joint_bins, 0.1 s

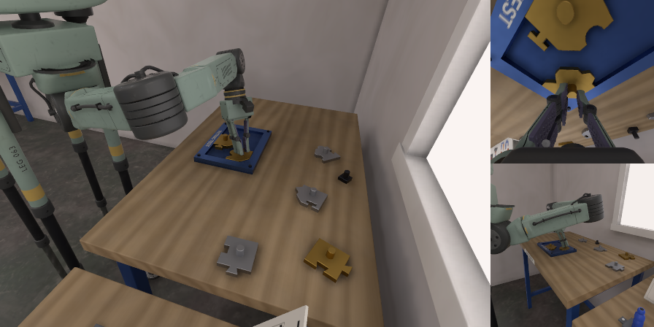R joints 15 106 -84 122 -87 101 137, 569 257 48, 29 -17 -94, 52 86 1, 15. Torso joints 617. Base. Camera 892 -337 461, -38 73 -57, 87 49 5

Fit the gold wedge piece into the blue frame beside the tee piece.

128 128 128 128 128 128 128 65 128 128 128 128
